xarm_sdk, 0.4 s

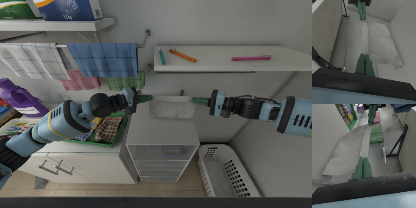R 536 -188 1065, 51 83 -25, 12 22 97, 2. L 539 33 1079, 51 -83 -24, -12 21 -97, 2. Base. Head 0 43. Camera 151 0 1398, 73 0 -68, 0 -100 0
right.set_servo_cartesian([536.4, -188.2, 1065.3, 104.4, 0.4, 148.6])
right.set_gripper_position(14)
left.set_servo_cartesian([539.4, 32.9, 1078.6, -104.0, 0.4, -148.5])
left.set_gripper_position(13)
base.move(0.0, 0.0, 0.0)
head.move(0.0, 42.9)

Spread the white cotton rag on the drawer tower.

right.set_servo_cartesian([507.6, -191.7, 1041.0, 104.3, 0.3, 148.6])
right.set_gripper_position(0)
left.set_servo_cartesian([508.8, 31.3, 1046.7, -104.0, 0.3, -148.4])
left.set_gripper_position(0)
base.move(0.0, 0.1, 0.0)
head.move(-0.1, 42.9)
